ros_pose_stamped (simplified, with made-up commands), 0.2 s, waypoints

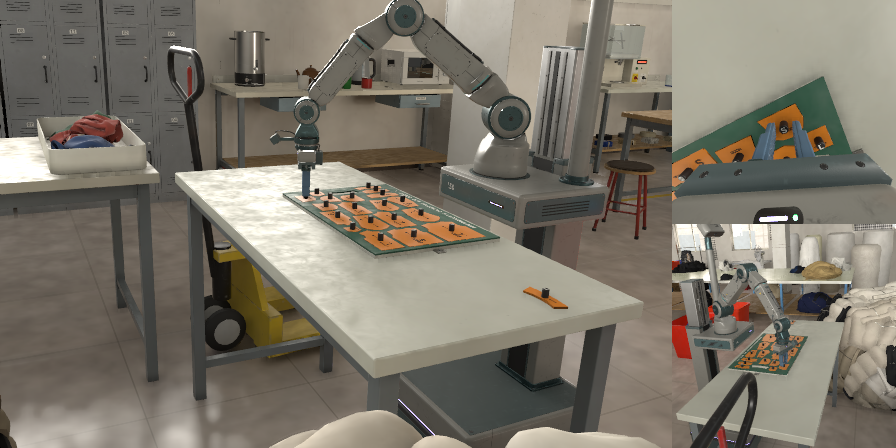R 541 -238 856, -1 0 -100, -38 -93 0, 24. Base. Camera 1275 1430 1329, -43 -85 -30, -90 44 4
pose: {position: {x: 0.5412, y: -0.2380, z: 0.8557}, orientation: {x: 0.982, y: -0.191, z: -0.004, w: 0.001}}
gripper: {position: 0.0237}
base: {forward: 0.0000, left: 0.0000, turn_left: 0.000}

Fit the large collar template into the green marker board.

pose: {position: {x: 0.5375, y: -0.2223, z: 0.8736}, orientation: {x: 0.983, y: -0.183, z: -0.004, w: 0.001}}
gripper: {position: 0.0317}
